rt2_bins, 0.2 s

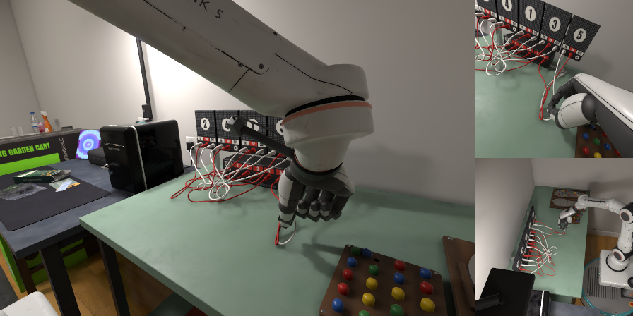R 513 -220 831, -1 27 -96, 100 3 0, 0, tips 32 73 170, 30 90 179, 8 62 105, -14 57 94, -30 55 84. Base. Camera 131 -386 1097, 77 58 -28, 59 -81 -6

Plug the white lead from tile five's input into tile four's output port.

0 128 128 118 127 128 128 255 128 128 128 128 128 128 128 128 128 128 128 128 128 128 128 128 128 128
